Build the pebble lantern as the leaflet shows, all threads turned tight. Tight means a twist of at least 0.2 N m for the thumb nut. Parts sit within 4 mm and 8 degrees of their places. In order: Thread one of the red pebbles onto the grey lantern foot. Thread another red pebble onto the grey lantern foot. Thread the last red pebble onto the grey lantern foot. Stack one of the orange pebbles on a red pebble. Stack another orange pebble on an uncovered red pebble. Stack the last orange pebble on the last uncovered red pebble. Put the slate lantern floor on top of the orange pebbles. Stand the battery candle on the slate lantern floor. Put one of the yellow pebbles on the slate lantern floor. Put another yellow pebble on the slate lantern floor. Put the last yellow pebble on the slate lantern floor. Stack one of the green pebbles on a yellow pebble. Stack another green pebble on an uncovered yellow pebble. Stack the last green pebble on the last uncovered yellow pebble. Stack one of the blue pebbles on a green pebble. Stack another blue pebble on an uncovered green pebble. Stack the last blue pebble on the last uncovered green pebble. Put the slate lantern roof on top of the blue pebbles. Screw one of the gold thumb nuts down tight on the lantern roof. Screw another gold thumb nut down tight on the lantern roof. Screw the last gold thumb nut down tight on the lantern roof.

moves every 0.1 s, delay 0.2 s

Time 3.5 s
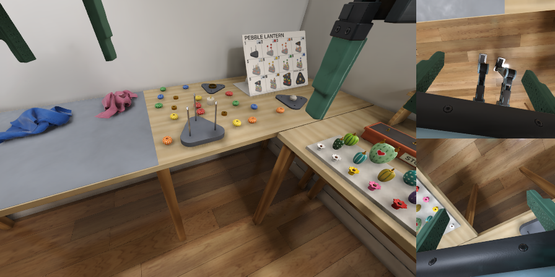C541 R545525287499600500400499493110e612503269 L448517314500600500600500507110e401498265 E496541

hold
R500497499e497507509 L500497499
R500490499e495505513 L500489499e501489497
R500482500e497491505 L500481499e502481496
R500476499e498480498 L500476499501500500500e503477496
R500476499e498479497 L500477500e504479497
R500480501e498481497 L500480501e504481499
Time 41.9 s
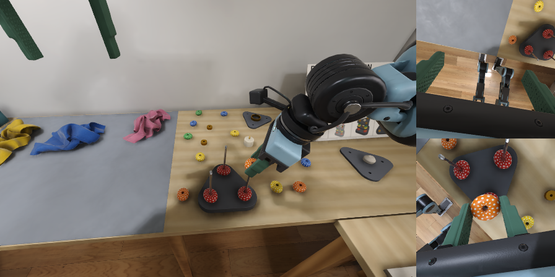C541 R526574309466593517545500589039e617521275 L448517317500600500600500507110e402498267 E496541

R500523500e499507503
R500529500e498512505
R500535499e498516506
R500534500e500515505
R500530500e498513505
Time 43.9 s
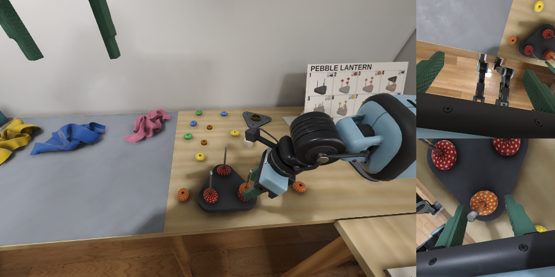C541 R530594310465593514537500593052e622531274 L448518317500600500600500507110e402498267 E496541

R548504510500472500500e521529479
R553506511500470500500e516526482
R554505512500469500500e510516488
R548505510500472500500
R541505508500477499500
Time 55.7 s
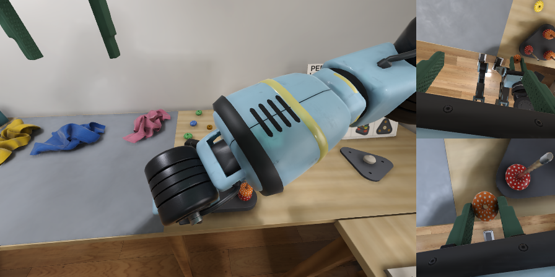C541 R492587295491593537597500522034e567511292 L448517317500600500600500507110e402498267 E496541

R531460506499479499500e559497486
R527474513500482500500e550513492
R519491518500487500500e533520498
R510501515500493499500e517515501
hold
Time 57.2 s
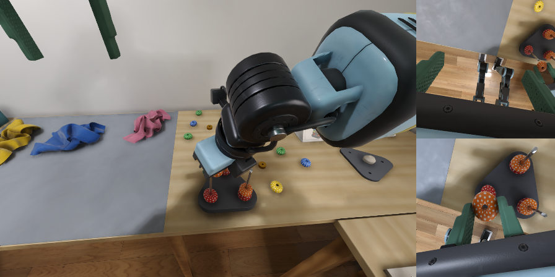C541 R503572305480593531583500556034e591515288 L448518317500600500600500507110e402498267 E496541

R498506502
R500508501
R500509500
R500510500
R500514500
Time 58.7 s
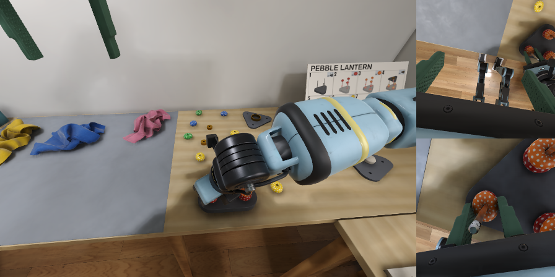C541 R502600307479593531583500556034e588529294 L448518318500600500600500507110e402498267 E496541

hold
R500501501500500500513
hold
hold
hold
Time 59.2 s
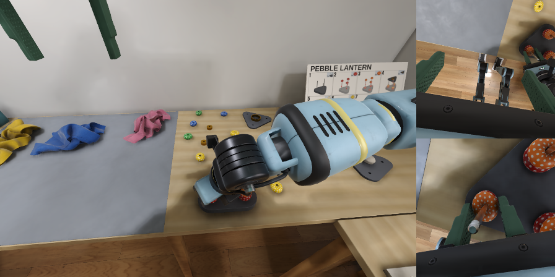C541 R502600307479593531583500556047e588529294 L448518317500600500600500507110e402498267 E496541

hold
R500492500
R500482500
R500470500
R500461499e504475492
R501455500
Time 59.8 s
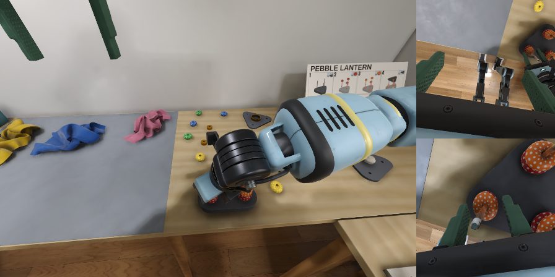C541 R502594307479593531583500556047e589526293 L448518317500600500600500507110e402498267 E496541

R503455500500501500500
R516457500499505500500
R532460499499509499500
R547465500498513499500e536485476
R556468502498517499500e542495475
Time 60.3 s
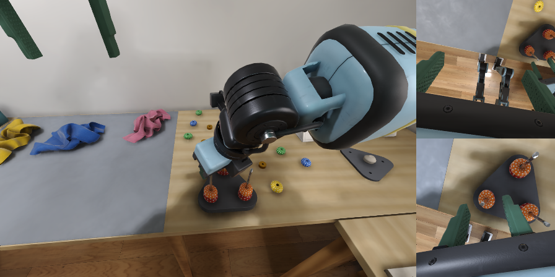C541 R508570307481593532586500552047e596513286 L448517317500600500600500507110e402498267 E496541

R561474509498519499500e541507477
R563481518497521499500
R563488527496523499500
R560495533496524499500
R559499537497524499500
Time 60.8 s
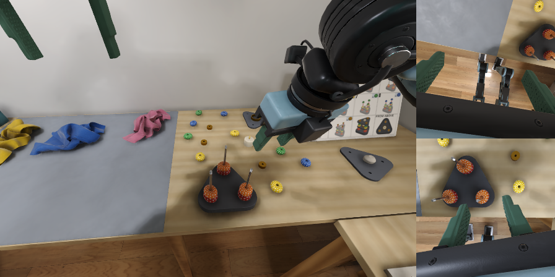C541 R539555312493594532598501520047e617515273 L448517317500600500600500507110e402498267 E496541

R559500539497524499500e512507491
R556503542497524499500e505504497
R553506546497524500500e499504503
R547512550498523500500
R541517554498523500500
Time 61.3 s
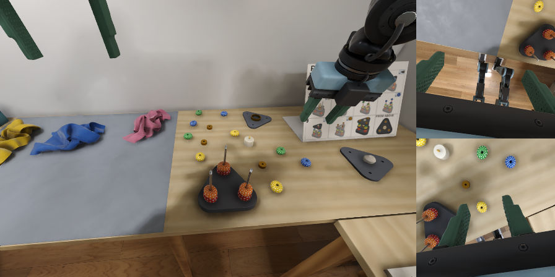C541 R570555333506597525597501475047e622519270 L448517317500600500600500507110e402498267 E496540

R533520555498520500500
R524521551499517500500
R517519542500513500500
R510514530500509499500
R505509518500505499500
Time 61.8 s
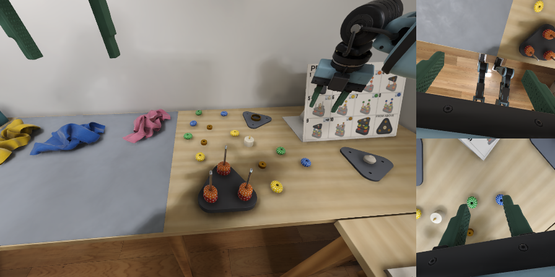C541 R589564360512598517581500441047e610523282 L448517317500600500600500507110e402498267 E496541

hold
R500501502
hold
hold
B503498504
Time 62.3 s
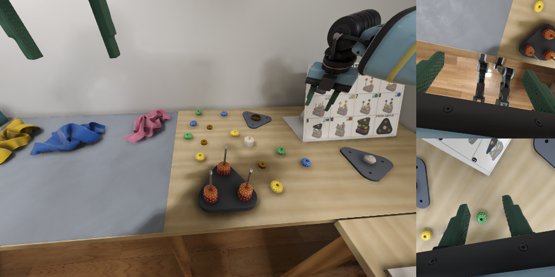C541 R591567367513598516577500436047e605525285 L448517317500600500600500507110e402498267 E496541

B513492516
B525484530
B535477542
B541473549
B543472551
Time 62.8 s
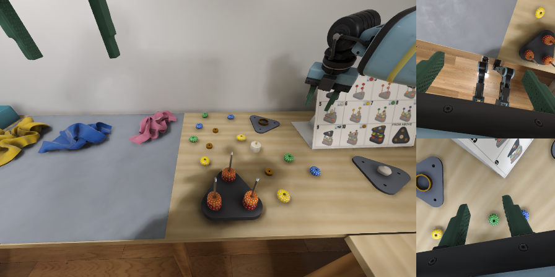C541 R591567367514598516577500436047e606525285 L448517317500600500600500507110e402498267 E496540

B540475548
B533480539
B522486526
B509494511
hold
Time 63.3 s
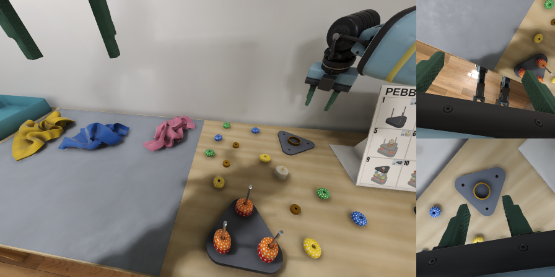C541 R591567367514598515577499436047e605524284 L448518317500600500600500507110e402498266 E496541

hold
hold
hold
hold
hold
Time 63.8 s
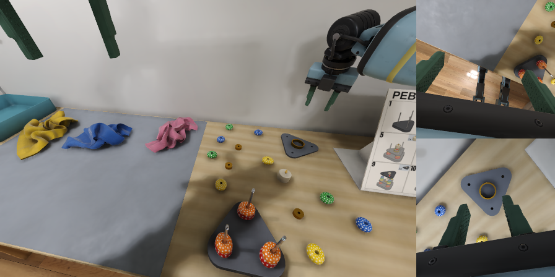C541 R591567367514598516577500436047e606525285 L448517317500600500600500507110e402498267 E496540

hold
E493502
E471507
E439513
E409520
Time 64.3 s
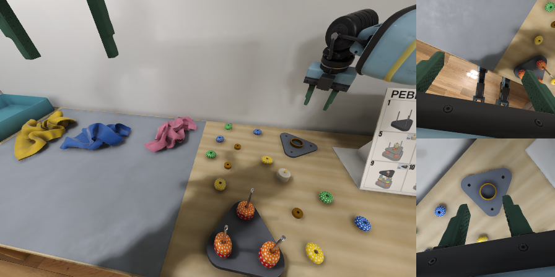C541 R586567370513598516579500439047e603524289 L445517315500600500599500510110e401498263 E494541

E394523
E399522
E425517
hold
hold
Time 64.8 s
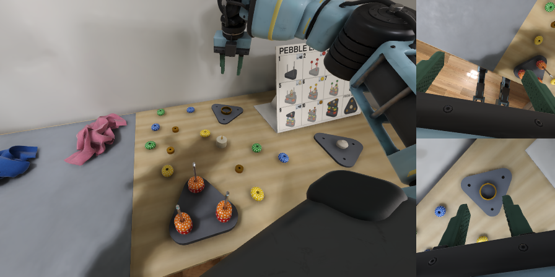C548 R508564395504598521599500484047e561522332 L409515279500600500583500556110e396496213 E466547

hold
hold
hold
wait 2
R501509501498500500514
R502520501496500500500
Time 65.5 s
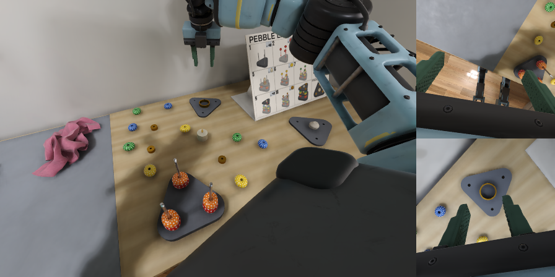C548 R497564395502598521600500490047e555522336 L406514274500600500579500562110e397495207 E462548

R503533502493501501500
R503541503491501501500
R504545503491500501500
R503543502491500501500
R503533502493500501500
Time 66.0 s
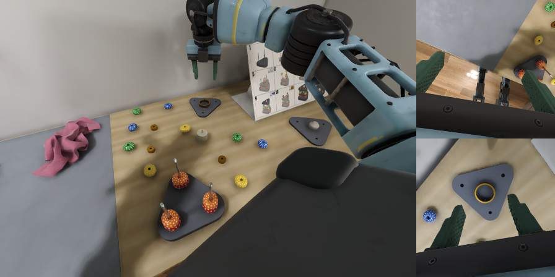C548 R499582396501600507599500490061e552531337 L406514274500600500579500562110e397495206 E462548

R502521501496500501500
R502510500498500500500
R500503500
hold
hold
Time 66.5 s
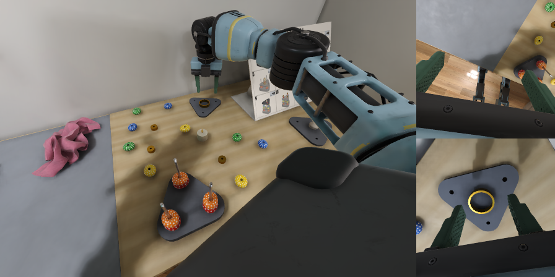C548 R500593397500600500599500490061e548537337 L406514274500600500579500562110e397495207 E462548

R497508496
R495516493
R494522492
R494523492
R496521495
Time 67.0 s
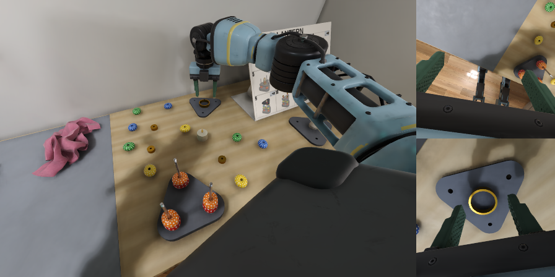C548 R498599395500600500599500490061e549540338 L406514274500600500579500561110e397495207 E462548

R499514499
R500507500
R500502500
hold
hold
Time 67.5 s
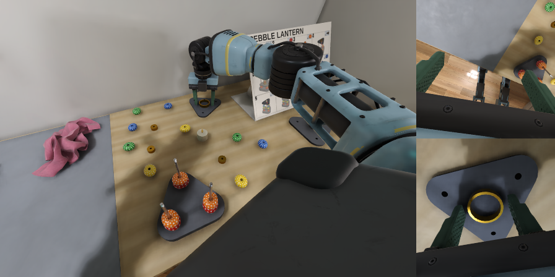C548 R497606393500600500599500490061e549543338 L406514274500600500579500562110e397495207 E462548

R500500500500499500460
R500500500500499500460
R500499500500500500460
R500499500500500500460
R500498500500500500490
R500490498500499500490
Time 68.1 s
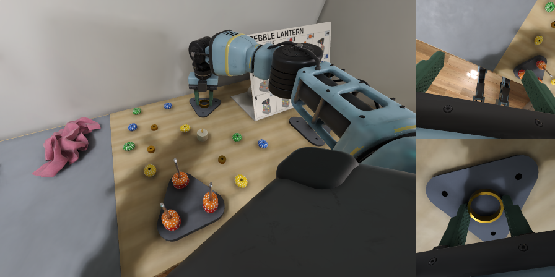C548 R497606393500600500600500490046e549543338 L406514274500600500579500561110e397495206 E462548

R499482493500497500490
R497477480500491500500
R495476466500485500500
R494477457500481500500
R493479453499478500500e522485499
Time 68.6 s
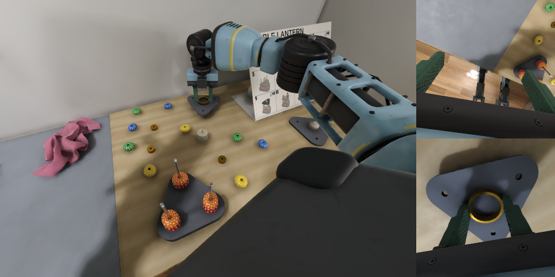C548 R496597385501600500600499504046e556538338 L406514274500600500579500561110e397495206 E462548

R492478452499478500500
R493477452499478500500
R493475453499479500500
R493474453499479500500
R493473454499479500500
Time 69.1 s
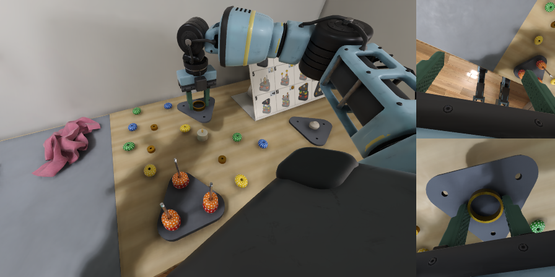C548 R492584359500600500590499543046e565531337 L406514274500600500579500562110e397495206 E462548

R493473454499479500500
R492473454499478500500
R492474454499479500500e493483497
R492477453499479500500
R492481450500477500500
